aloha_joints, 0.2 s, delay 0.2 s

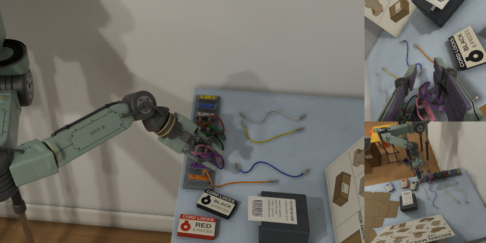R joints 91 95 -85 127 60 -58 -72, 747 -195 103, 74 -9 -66, -60 -52 -60, 30. Torso joints 604. Base. Camera 573 -1135 1015, 8 76 -64, 100 -10 0
[1.589, 1.651, -1.482, 2.219, 1.043, -1.010, -1.264, 0.25, 0.604, 0.000, 0.000, 0.000]

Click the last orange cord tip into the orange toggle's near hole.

[1.336, 1.673, -1.402, 1.883, 1.362, -1.293, -0.731, 0.30, 0.604, 0.000, 0.000, 0.000]
